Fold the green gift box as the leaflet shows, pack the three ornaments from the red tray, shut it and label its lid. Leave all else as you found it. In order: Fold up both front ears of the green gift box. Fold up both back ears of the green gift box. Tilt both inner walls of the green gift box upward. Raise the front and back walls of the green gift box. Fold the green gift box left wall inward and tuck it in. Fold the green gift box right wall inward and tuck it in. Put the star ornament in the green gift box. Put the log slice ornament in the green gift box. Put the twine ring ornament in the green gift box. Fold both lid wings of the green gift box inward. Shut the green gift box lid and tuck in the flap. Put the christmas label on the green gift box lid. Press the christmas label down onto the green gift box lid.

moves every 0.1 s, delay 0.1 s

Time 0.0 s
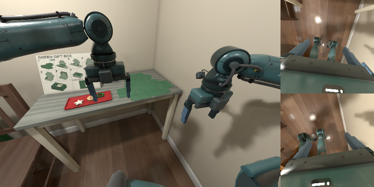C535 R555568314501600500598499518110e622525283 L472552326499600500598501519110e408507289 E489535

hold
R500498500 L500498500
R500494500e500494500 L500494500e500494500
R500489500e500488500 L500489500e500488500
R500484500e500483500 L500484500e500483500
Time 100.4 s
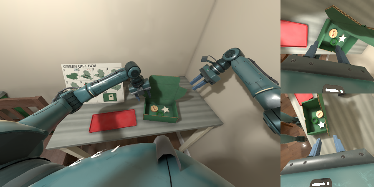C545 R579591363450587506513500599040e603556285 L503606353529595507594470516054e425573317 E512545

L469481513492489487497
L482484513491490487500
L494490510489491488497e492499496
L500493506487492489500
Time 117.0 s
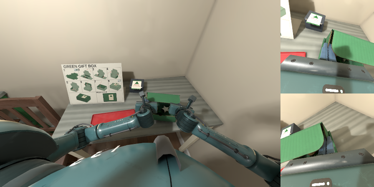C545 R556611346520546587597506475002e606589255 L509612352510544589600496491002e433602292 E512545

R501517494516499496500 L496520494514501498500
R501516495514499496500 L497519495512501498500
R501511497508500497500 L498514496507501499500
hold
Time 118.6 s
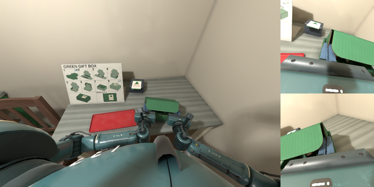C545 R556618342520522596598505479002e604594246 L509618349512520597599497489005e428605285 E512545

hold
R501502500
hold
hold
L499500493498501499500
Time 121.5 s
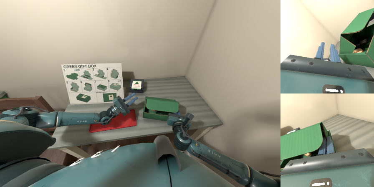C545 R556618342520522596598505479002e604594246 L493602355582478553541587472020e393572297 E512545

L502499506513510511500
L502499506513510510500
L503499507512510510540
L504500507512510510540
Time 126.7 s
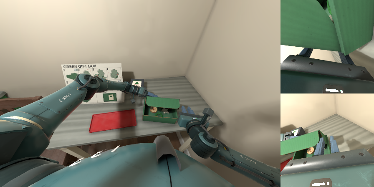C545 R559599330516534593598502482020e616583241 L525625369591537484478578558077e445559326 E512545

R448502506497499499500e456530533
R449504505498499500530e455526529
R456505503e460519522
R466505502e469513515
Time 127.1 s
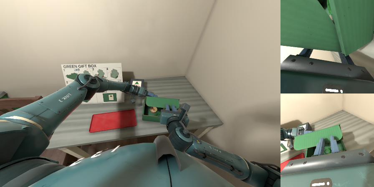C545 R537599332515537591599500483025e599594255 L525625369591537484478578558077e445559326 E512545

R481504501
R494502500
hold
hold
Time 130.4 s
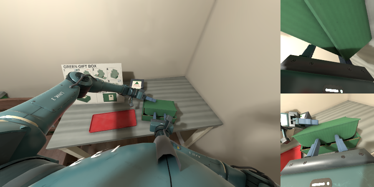C545 R529621332513537592599500486050e591601252 L523626364592537487487560579064e438557326 E512545

R499485492e502499503 L498509497515507499500e503502500
R499482496e501498504 L498512496514506500500
R500483502 L500505499512504500500
R502491513 L499504499507503500500
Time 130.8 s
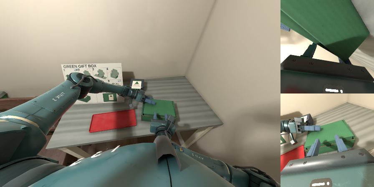C545 R529615330513538592599500486050e592600253 L523628363592536486495546589064e438558326 E512545

R503501523 L499503500503501501500
R503509523
R502514517 L499503501501500501500
R501517509
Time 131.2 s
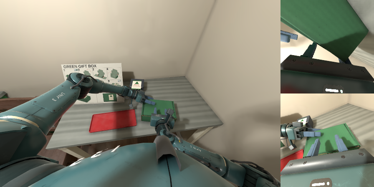C545 R530616338513537592599500486050e591599256 L523628363592537486496543590064e438558326 E512545

R501518504
R500519501e499501499
R500518501
R500511501
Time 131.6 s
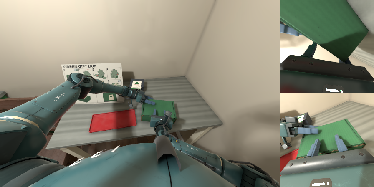C545 R530623340513537592599500486050e590600255 L523629363592537486496542590064e438558326 E512545

R500505500
R500503499
hold
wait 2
R501491494496500501500 L491493504500500500511
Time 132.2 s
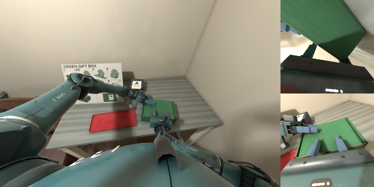C545 R531625341513537592599500486050e590600255 L523629363592538487496542591064e438558326 E512545

R502479490493499501500 L479486508
R505473492491499501500 L465482511
R508478496489500501486e510490510 L459482510500500499460
R514486503486500502500 L466485508497496497460
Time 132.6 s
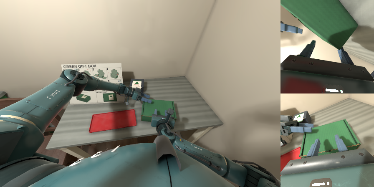C545 R532618337512545589599500487050e592599256 L514624366592538487496542591075e432554326 E512545

R518494509483499502500 L480489505494491495460
R521498512482499502500 L490492504491488494467
R522499512482500502500 L494495504490487493500
R522500512481500503500 L495496503490486492500
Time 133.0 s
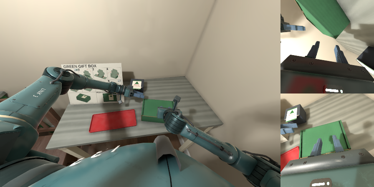C545 R539614340510564576599500487036e597593261 L504619368595531495489549586046e422551324 E512545

R521499513481500503500 L495496503490486492500
R521499512482500502500 L495496504490486492500
R521498512482500502500e504483517 L495497503490486492500
R521498512482500503500e502482518 L495496503491485492500
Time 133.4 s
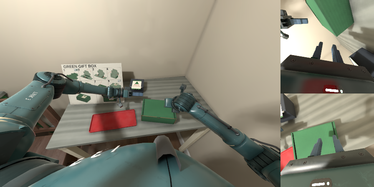C545 R549613346508583555599500487036e599587267 L502617370597520511478563574031e414554321 E512545

R521498511482500503500 L494496503491485492500
R517498509485499502500 L494497503490486492500
R513498507489499501500 L495497504490486492500
R508499504494500501500 L495498504490486492500
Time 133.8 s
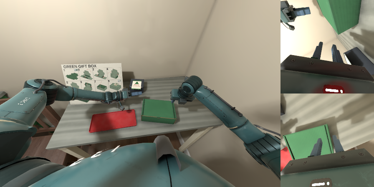C545 R558613351504594533599500487036e599580275 L500615371595512530472576559031e407558316 E512545

L494499504490486492500
R500500500 L494499504490486492500
L494499504491486492500
L493500506490486492500
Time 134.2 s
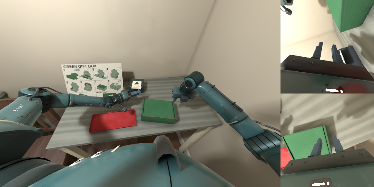C545 R560612352503596528599500487036e599578276 L497614373587507549470587540031e402564311 E512545

L491502508490486492500
L491505510491486493500
L491507511491486493500
R500500500499500500500 L492508512490485492500
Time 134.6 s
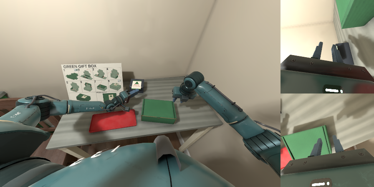C545 R560612352503596528599500487036e599578276 L494615376576506565474594521031e401571306 E512545

L491509513490485492500
R500500500500500500500 L492510513490486492500
L491510513490486492500
L492510512490485492500
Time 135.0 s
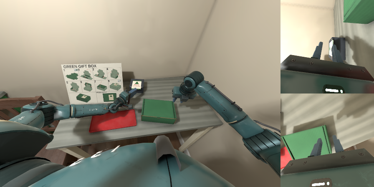C545 R559612352503596527599500487036e598578277 L490619382561509579483599502031e403576304 E512545

L492510511490486492500
L493509509492488494500
L494506508494491495500
L496504505496495497500
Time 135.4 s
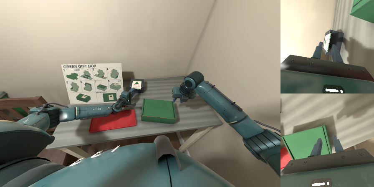C545 R560612352503596527599500487036e598578277 L487623387545514588495599486031e406579304 E512545

hold
L500500500500499500500
hold
hold
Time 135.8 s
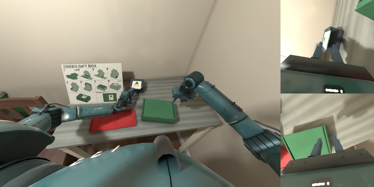C545 R560612352503596527599500487036e598578277 L486624388541516590499598483031e407580304 E512545

L504501509
L508503518
L510503521
L509503519
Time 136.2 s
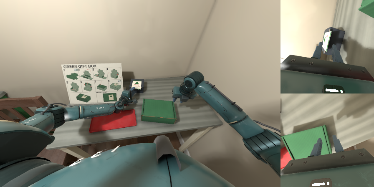C545 R560612352503596527599500487036e599578277 L488625392541516590499599483031e410581305 E512545

L505502511
L501501503
hold
L500500500500500500496
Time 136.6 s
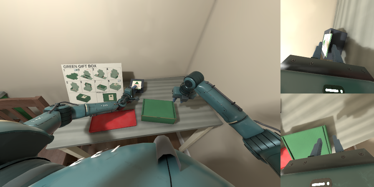C545 R560612352503596527599500487036e598578277 L490626397541516590499599483031e415582307 E512545

hold
hold
L500500500500500500496
hold
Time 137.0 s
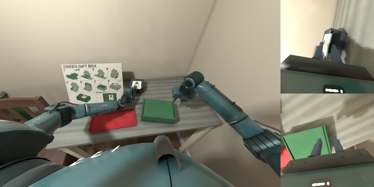C545 R560612352503596527599500487036e598578277 L490626397541516590499599483023e415582307 E512545

L500500500500500500496
hold
L500500500500500500496
hold
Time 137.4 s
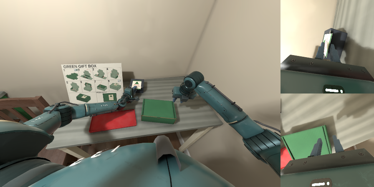C545 R560612352503596527599500487036e598578277 L490625397541516590499599483015e415582307 E512545

L500500500500500500496
hold
L500500500500500500497
hold
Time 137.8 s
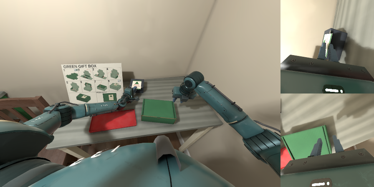C545 R560612352503596527599500487036e598578277 L490625397541516590499599483005e415582307 E512545

L500500500500500500497
hold
hold
hold
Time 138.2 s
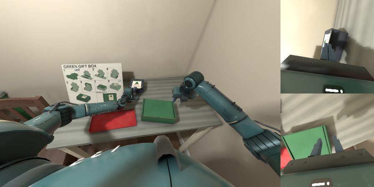C545 R560612352503596527599500487036e598578277 L490625397541516590498599483000e415582307 E512545

hold
hold
hold
L500495500495500500500
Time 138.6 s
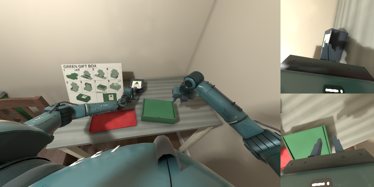C545 R560612352503596527599500487036e598578277 L490625397541516590498599484000e415582307 E512545

L500488500491501500500
L501481499490501500500
L501478496491501500500
L502473493491500501500e488469512
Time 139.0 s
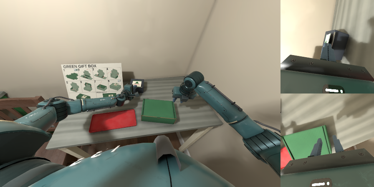C545 R560612352503596527599500487036e598578277 L490619397541526587498596472000e412576309 E512545

L505474490491500501500e490468512
L514481479
L522492468498501500500
L527497462
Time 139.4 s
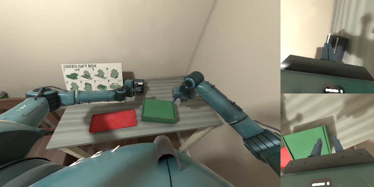C545 R560612352503596527599500487036e598578277 L494610389541535584497593463000e408566313 E512545

L529499461500501500500
L531501460
L530501460500501500500e517511503
L530501460
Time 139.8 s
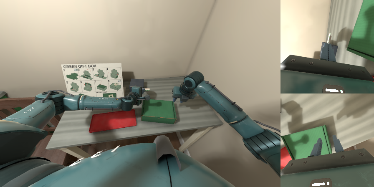C545 R560612352503596527599500487036e598578277 L507610372542535584497593463000e412570313 E512545

L529500461500501500500
L530501459
L530501460500501500500
L530500459500501500500e530515499
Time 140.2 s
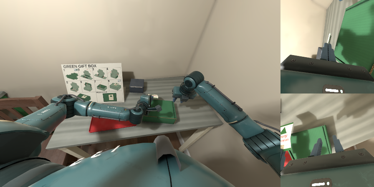C545 R560612352503596527599500487036e598578277 L521610353543535583496593463000e424578314 E512545

L528501461500501500500
L525501467
L519501475
L510500486
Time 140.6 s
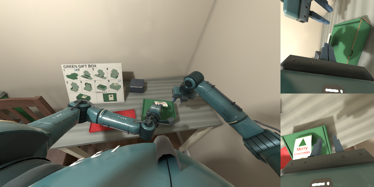C545 R560612352503596527599500487036e598578277 L531610339544535583496593463000e433583312 E512545

hold
L500500500
hold
hold
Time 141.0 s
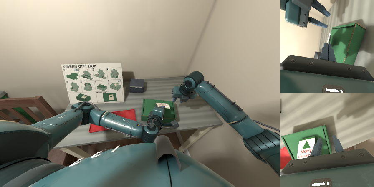C545 R560612352503596527599500487036e598578277 L533610337544535583496593463000e436585312 E512545

hold
L500510501
L500520501
L500524500
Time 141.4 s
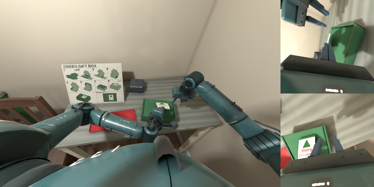C545 R560612352503596527599500487036e598578277 L533613337544535583496593463000e436585311 E512545

L500521499
L500513499e501501499
L500505500e501498502
Le500499501
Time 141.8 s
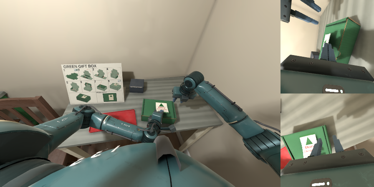C545 R560612352503596527599500487036e598578277 L532620337544535583496593463000e437588309 E512545

hold
hold
hold
R487502506497500500500 L500500502
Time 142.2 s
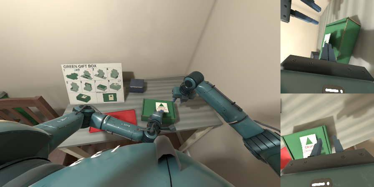C545 R560612352503596527599500487036e598578277 L533620337544535583496593463000e437587309 E512545

R472505512493500501500 L500500504
R461506517490499501500
R459508517489499501500
R464512515491499501500
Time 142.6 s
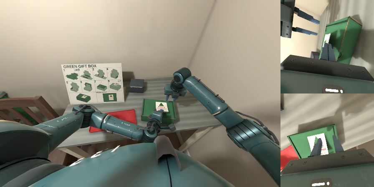C545 R547614357502599516599500488036e588577285 L532620338544535583496593463000e437587309 E512545

R474518511494499501500
R486520506
R496520502
R500519500500500500500
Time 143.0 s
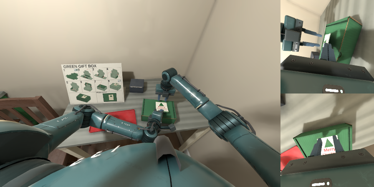C545 R538622361501600509599500488036e575575292 L533620338544535583496593463000e437587309 E512545

R500515500
R500508500
hold
hold
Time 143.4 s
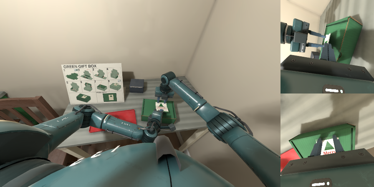C545 R538626361501600508599500488036e573577291 L532620339544535583496593463000e437587310 E512545

L500499499500501500514
hold
hold
hold
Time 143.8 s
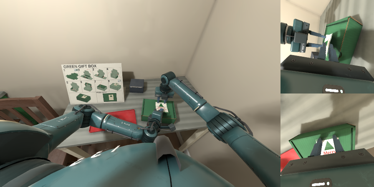C545 R538626361501600508599500488036e573577291 L532620339544535583495593463014e437587310 E512545

hold
hold
L497498496
L492494486
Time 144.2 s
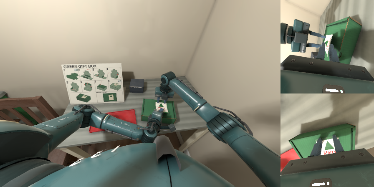C545 R538626361501600508599500488036e573577291 L532620338545535582495593463014e436587310 E512545

L482491486
L469491495
L459492504e460486501
L455492509e455481500
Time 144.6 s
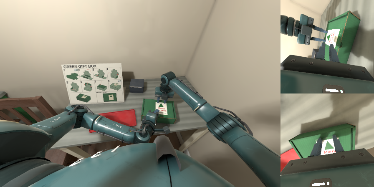C545 R538626361501600509599500488036e573577291 L522616334545535582495593463014e429586309 E512545

L454491511e453478496
L453491511e453476491
L453492511e453474488
L453492511e455473484
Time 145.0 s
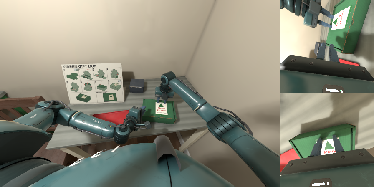C545 R538626361501600508599500488036e573577291 L502612338545535582495593463014e409577307 E512545

R500498500 L457492510e459474481
R500488499 L464493508e467476482
R500481495503500500500 L476495505e480483488
R500483488508500499500 L488498502
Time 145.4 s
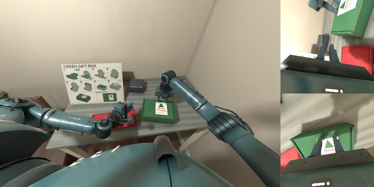C545 R538623361501600509599500488036e574576291 L485609342545535582495593463014e391566300 E512545

R500492483513500499500
R499498480515501498500e526516478
R498504483512501499500
R498511490506500500500
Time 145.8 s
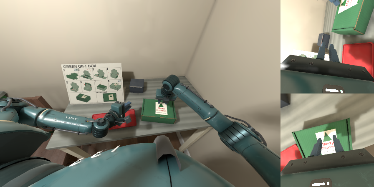C545 R537620353504596527599500488036e583581284 L483609342545535582495593463014e388563298 E512545

R499515495
R500517498
R500515499
hold
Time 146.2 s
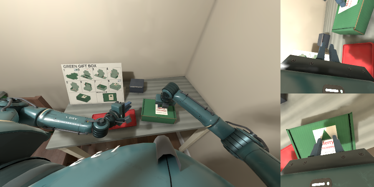C545 R537626351503595531599500488036e585585280 L484609342544535582495593463014e389564299 E512545

R500505500500500500500
hold
hold
R500493499 L500500501
